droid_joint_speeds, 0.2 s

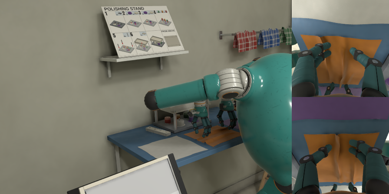R joints 100 48 -86 123 80 -77 -83, 359 -61 33, -1 0 -100, -100 -2 1, 43, tips 0 -31 146, 12 30 147, -12 29 147. L joints 79 58 -65 130 -104 91 87, 355 132 38, -1 0 -100, 100 -1 -1, 48, tips 0 33 146, 12 -32 147, -12 -32 147. Torso joints 427. Base. Camera -725 1092 558, 84 -50 -21, -52 -85 -7

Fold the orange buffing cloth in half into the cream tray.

[0.01, 0.00, 0.01, 0.02, 0.01, -0.01, 0.01, 0.61, 0.000, -0.012, 0.000, 0.000, 0.007, 0.000, 0.000, 0.011, 0.000, 0.00, 0.01, 0.01, 0.02, 0.01, 0.01, 0.01, 0.61, 0.000, 0.000, 0.000, 0.000, 0.000, 0.000, 0.000, 0.000, 0.000, 0.000, 0.000, 0.000, 0.00]
